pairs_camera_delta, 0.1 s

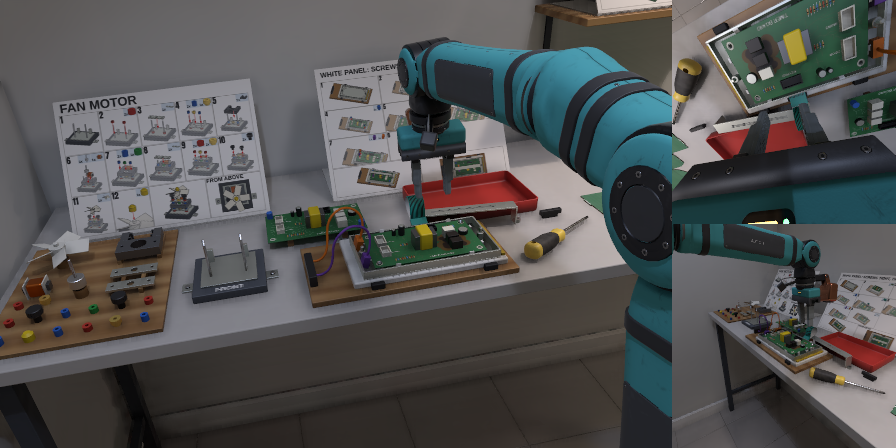R 177 -65 991, 12 84 53, -99 13 2, 42. Camera 566, -8 -86 -50

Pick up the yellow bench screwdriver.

position x=+65 y=+2 z=-24 rotation rx=+8.4 ry=+15.1 rz=+2.5
